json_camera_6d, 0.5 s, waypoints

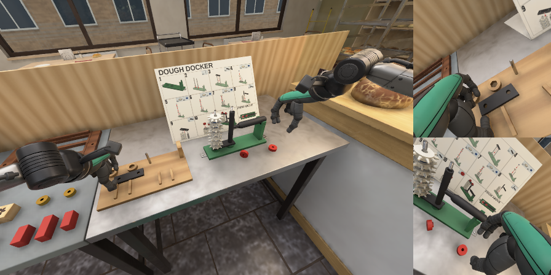R 250 -44 487, 2 78 62, -35 -58 74, 42, tips 15 18 124, 23 75 126, 6 76 126, -10 40 66, -22 39 59. L -279 125 463, 13 74 66, 37 58 -72, 24, tips 16 -20 106, 16 -75 108, 7 -43 74, -10 -40 66, -22 -39 60. Base. Head 10 24. Camera 417, -5 -77 -64
{"right": {"position": [0.250, -0.044, 0.487], "rotation": [-0.936, 0.236, -0.262, -0.352, -0.577, 0.737], "gripper": 0.042, "thumb": [0.015, 0.018, 0.124], "index": [0.023, 0.075, 0.126], "middle": [0.006, 0.076, 0.126], "ring": [-0.010, 0.040, 0.066], "little": [-0.022, 0.039, 0.059]}, "left": {"position": [-0.279, 0.125, 0.463], "rotation": [0.919, -0.342, 0.196, 0.372, 0.585, -0.721], "gripper": 0.024, "thumb": [0.016, -0.020, 0.106], "index": [0.016, -0.075, 0.108], "middle": [0.007, -0.043, 0.074], "ring": [-0.010, -0.040, 0.066], "little": [-0.022, -0.039, 0.060]}, "base": [0.000, 0.000, 0.000], "head": [0.174, 0.418]}

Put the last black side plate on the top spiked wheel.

{"right": {"position": [0.250, -0.044, 0.486], "rotation": [-0.936, 0.236, -0.262, -0.352, -0.577, 0.737], "gripper": 0.042, "thumb": [0.015, 0.018, 0.124], "index": [0.023, 0.075, 0.125], "middle": [0.006, 0.076, 0.126], "ring": [-0.010, 0.040, 0.066], "little": [-0.022, 0.039, 0.059]}, "left": {"position": [-0.276, 0.139, 0.491], "rotation": [0.916, -0.346, 0.205, 0.380, 0.577, -0.723], "gripper": 0.025, "thumb": [0.016, -0.020, 0.106], "index": [0.016, -0.074, 0.107], "middle": [0.007, -0.043, 0.074], "ring": [-0.011, -0.040, 0.066], "little": [-0.022, -0.039, 0.060]}, "base": [0.000, 0.000, 0.000], "head": [0.172, 0.419]}
